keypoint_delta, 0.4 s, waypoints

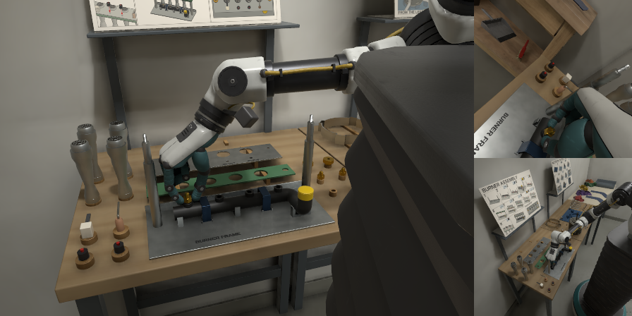R -98 337 535, 0 100 1, -93 1 -36, 6, tips 15 32 124, 16 61 125, 7 45 64, -10 42 56, -22 42 51. Base. Camera 393, -1 44 90, 100 2 0

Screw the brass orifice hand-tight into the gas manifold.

R499500500488500506510499492t500504499i500497499m499499509r500499508l501497508
